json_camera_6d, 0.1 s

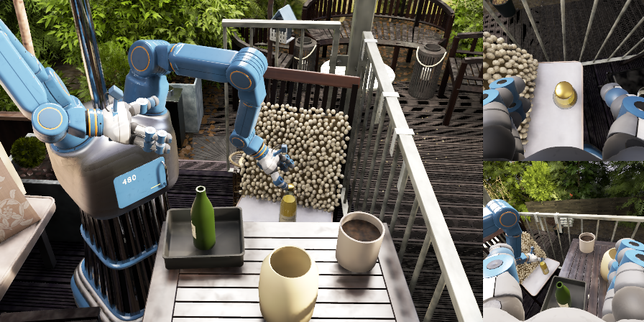R -191 -88 1041, 93 -5 37, 29 71 -64, 115, tips 0 -72 116, 15 70 117, -15 70 117. L 155 50 1661, 70 64 33, -17 59 -79, 87, tips 0 56 116, 16 -54 117, -15 -54 117. Camera 1751, 0 -80 -60
{"right": {"position": [-0.191, -0.088, 1.041], "rotation": [0.227, -0.706, -0.671, 0.294, 0.706, -0.644], "gripper": 0.115, "thumb": [0.000, -0.072, 0.116], "index": [0.015, 0.070, 0.117], "middle": [-0.015, 0.070, 0.117]}, "left": {"position": [0.155, 0.050, 1.661], "rotation": [0.694, -0.494, -0.524, -0.171, 0.594, -0.786], "gripper": 0.087, "thumb": [0.000, 0.056, 0.116], "index": [0.016, -0.054, 0.117], "middle": [-0.015, -0.054, 0.117]}}

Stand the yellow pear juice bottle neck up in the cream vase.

{"right": {"position": [-0.190, -0.087, 1.041], "rotation": [0.227, -0.706, -0.670, 0.294, 0.706, -0.644], "gripper": 0.115, "thumb": [0.000, -0.072, 0.116], "index": [0.015, 0.070, 0.117], "middle": [-0.015, 0.070, 0.117]}, "left": {"position": [0.159, 0.062, 1.670], "rotation": [0.694, -0.494, -0.524, -0.171, 0.594, -0.786], "gripper": 0.069, "thumb": [0.000, 0.045, 0.116], "index": [0.016, -0.044, 0.117], "middle": [-0.015, -0.044, 0.117]}}
